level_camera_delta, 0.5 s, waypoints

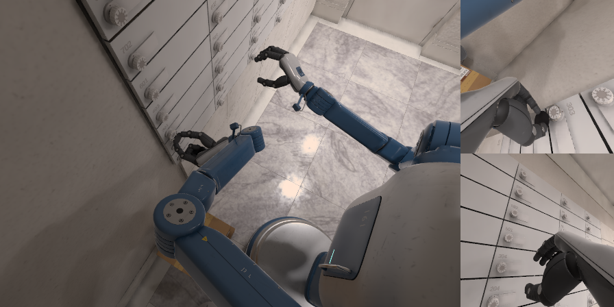R 135 762 707, -75 50 42, -13 -75 65, 60, tips 21 26 176, 30 107 178, 5 107 178, -18 108 173, -39 111 155. L -177 829 411, -84 16 52, 46 -29 84, 12, tips 21 -42 176, 22 -91 177, 9 -61 101, -14 -57 89, -30 -56 81. Camera 1823, 1 92 40, 100 -1 0

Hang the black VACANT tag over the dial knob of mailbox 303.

R500500500500500500500t500500500i500500500m500500500l500500500 L490500506499501501504t500502501i499498501m500499505r500500504l501501503
